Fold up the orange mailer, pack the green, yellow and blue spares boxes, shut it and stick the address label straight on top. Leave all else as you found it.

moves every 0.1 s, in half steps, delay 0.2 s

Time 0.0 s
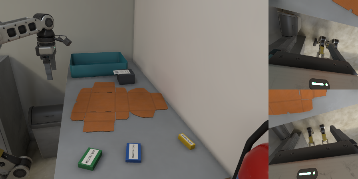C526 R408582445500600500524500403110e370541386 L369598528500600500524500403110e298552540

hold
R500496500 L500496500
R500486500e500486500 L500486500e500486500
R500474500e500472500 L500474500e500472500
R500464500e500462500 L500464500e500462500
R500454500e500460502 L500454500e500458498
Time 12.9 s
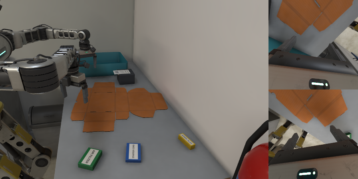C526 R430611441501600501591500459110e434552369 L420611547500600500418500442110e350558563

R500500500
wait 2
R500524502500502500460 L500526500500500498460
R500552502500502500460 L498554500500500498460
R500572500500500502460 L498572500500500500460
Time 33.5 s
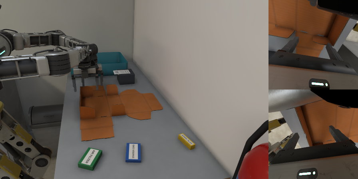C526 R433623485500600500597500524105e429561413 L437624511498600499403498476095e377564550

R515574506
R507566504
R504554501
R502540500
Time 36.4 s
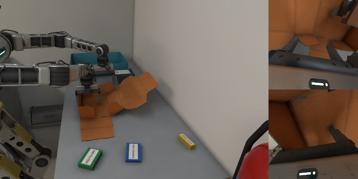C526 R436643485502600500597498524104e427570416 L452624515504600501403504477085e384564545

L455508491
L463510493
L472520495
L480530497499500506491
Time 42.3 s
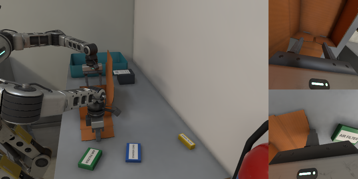C526 R461642412501600498523498403000e429564352 L439624511503600501403503476065e377564550

R495458530525500506500
R493456537531498507500
R493462539529498507500
R498490516519498507500
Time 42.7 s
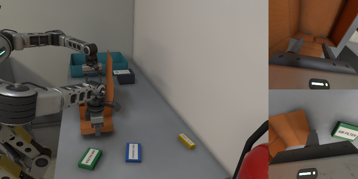C526 R461633414498599511522512403000e427563348 L439624511503600501403503476065e377564550

R505520487
R508540473500500500500
R508544473
R508544483498500500500e498512500
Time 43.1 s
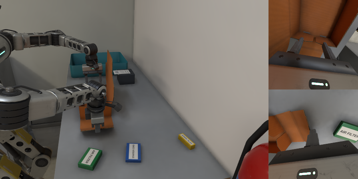C526 R461635413496598518523519405000e425564344 L439624511503600500403503476065e377564550

R505542495e502510507
R500526508498500500500
R499506514500500502500
R498482518509500504500
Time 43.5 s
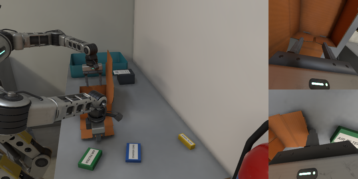C526 R462643411496598517523518404000e425567345 L439624511503600500403503476065e377564550

R500466518521500505500
R496462526527500507500
R494468534529500507500
R492482543531500507500
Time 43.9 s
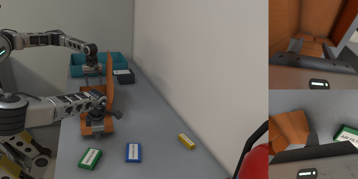C526 R461637414493595529522530407000e423566342 L439624511503600501403503476065e377564550

R489498553531500507500
R490504557532502506500
R492500560533504502500
R497482555532508495500e492508490
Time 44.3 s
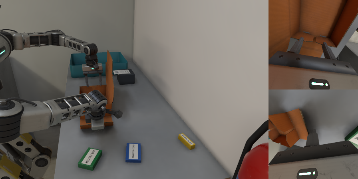C526 R459634423489586550520552417000e422570341 L439624511503600500403503476065e377564550

R500466560531512489520e493500488
R505462557524516485500e491502487
R509466547520520484540e494500492
R509480549516520483535e500498500
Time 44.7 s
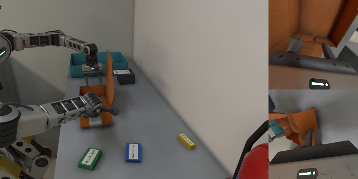C526 R458627434499574567517566427020e420571338 L439624511503600500403503476065e377564550

R506494553511520482523e509498513
R502504560506518483500e519500525
R497510563506516485500e521510534
R500508541
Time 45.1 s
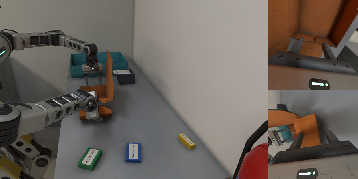C526 R459625445518566572517571431072e422571341 L439624511503600500403503476065e377564550

R503506515500504498500
hold
hold
R496504524484500498491
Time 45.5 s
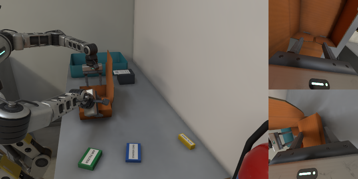C526 R458625450524564573516571432072e423573344 L439624511503600500403503476065e377564550

R494502544469500493478
R493500546463500491500
R496502534463500491496
R500510518463500491500
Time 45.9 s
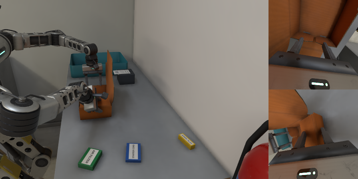C526 R457625457527575560519557420050e429571354 L439624511503600500403503476065e377564550

R502518509463500491496e522476561
R503528505465500492500e518480562
R501536504465500494493
R501540502465500494500
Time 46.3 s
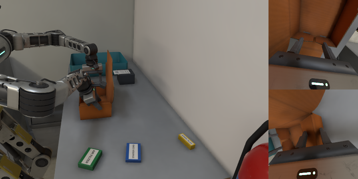C526 R456627458534586537522532408043e434566367 L439624511503600500403503476065e377564550

R501540504466498494493
R502536500472498495500
R501530502480500497496
R502526499488500499500
